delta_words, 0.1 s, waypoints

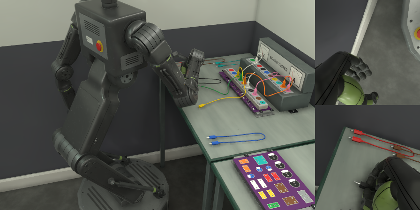R 119 873 1567, -28 96 1, 2 0 100, 0, tips 17 35 105, 19 57 107, 6 44 64, -10 41 58, -22 41 52. L -523 1230 1412, -33 65 -68, 6 -71 -71, 36, tips 15 -21 124, 21 -72 126, 4 -73 125, -12 -73 122, -27 -75 109. Base. Camera 1668, 0 55 83, 100 1 0

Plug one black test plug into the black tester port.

R right 20 up 29 near 10 tipaway 0 close 1t501503498i500496498m500500499r500501499l500500500 L right 0 tipaway 0 open 1t500500500i500500500m500499500r500500500l500499500 B500500500
